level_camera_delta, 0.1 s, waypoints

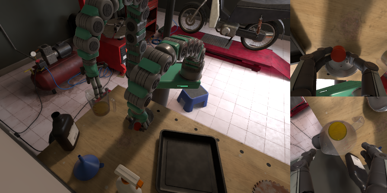R -254 549 583, -7 99 -9, 59 -3 -81, 116, tips 0 -67 146, 12 66 147, -12 66 147. L -22 651 425, -2 99 11, -91 -7 40, 30, tips 0 25 145, 12 -22 146, -12 -22 146. Camera 740, 2 72 69, 100 -2 0

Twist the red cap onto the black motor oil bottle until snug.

R483488488486480508477t500511500i500484500m500484500 L500500500500500500485t500471488i500525489m500526489
